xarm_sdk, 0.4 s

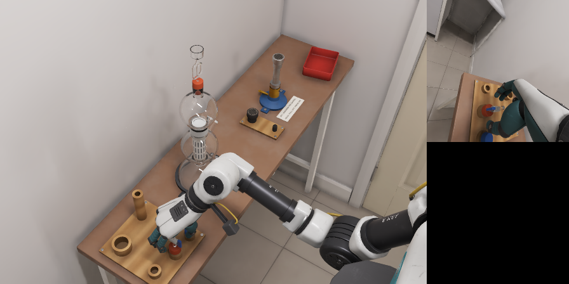R 523 -86 860, 14 -10 -99, 55 84 0, 53, tips 15 13 124, 24 81 126, 7 81 126, -10 40 66, -22 39 60. Base. Camera 136 396 1872, 34 -58 -74, -86 -50 0
arm.set_servo_cartesian([522.5, -86.3, 860.3, -179.9, 9.8, 146.7])
arm.set_gripper_position(471)
arm.move_thumb(15.3, 12.5, 124.3)
arm.move_index(24.0, 80.5, 125.6)
arm.move_middle(6.5, 80.9, 125.6)
arm.move_ring(-10.1, 40.3, 66.2)
arm.move_little(-21.7, 39.1, 59.9)
base.move(0.0, 0.0, 0.0)

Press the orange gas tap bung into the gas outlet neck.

arm.set_servo_cartesian([526.2, -87.0, 832.8, -179.7, 10.2, 146.7])
arm.set_gripper_position(323)
arm.move_thumb(15.4, 20.3, 124.3)
arm.move_index(24.0, 70.5, 125.7)
arm.move_middle(6.5, 70.6, 125.6)
arm.move_ring(-10.1, 40.2, 66.3)
arm.move_little(-21.7, 39.4, 59.3)
base.move(0.0, 0.1, 0.0)
